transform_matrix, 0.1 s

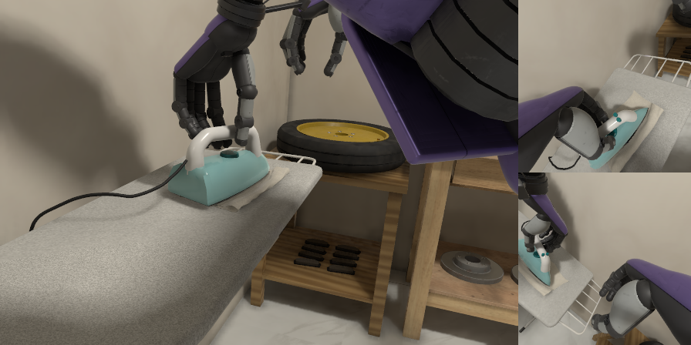R 861 10 1134, 0 0 -100, 64 77 0, 54, tips 26 42 217, 36 121 219, 7 122 219, -22 123 213, -48 127 191. L 677 320 1002, -25 -9 -96, -89 -38 26, 26, tips 27 -57 217, 37 -110 220, 7 -109 219, -22 -113 212, -48 -113 191. Camera -170 672 1215, 85 -42 -30, -43 -90 5
right matrix: -0.772 0.636 0.003 0.861 0.636 0.772 0.001 0.010 -0.001 0.003 -1.000 1.134; gripper: 0.054; thumb: 0.026 0.042 0.217; index: 0.036 0.121 0.219; middle: 0.007 0.122 0.219; ring: -0.022 0.123 0.213; little: -0.048 0.127 0.191
left matrix: 0.395 -0.885 -0.247 0.677 -0.919 -0.384 -0.092 0.320 -0.014 0.263 -0.965 1.002; gripper: 0.026; thumb: 0.027 -0.057 0.217; index: 0.037 -0.110 0.220; middle: 0.007 -0.109 0.219; ring: -0.022 -0.113 0.212; little: -0.048 -0.113 0.191

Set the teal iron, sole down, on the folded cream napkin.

right matrix: -0.772 0.636 0.003 0.861 0.636 0.772 0.001 0.010 -0.002 0.003 -1.000 1.134
left matrix: 0.395 -0.885 -0.248 0.677 -0.919 -0.384 -0.092 0.321 -0.014 0.264 -0.964 1.001; gripper: 0.041; thumb: 0.027 -0.049 0.217; index: 0.037 -0.116 0.219; middle: 0.007 -0.116 0.219; ring: -0.022 -0.117 0.212; little: -0.048 -0.120 0.191
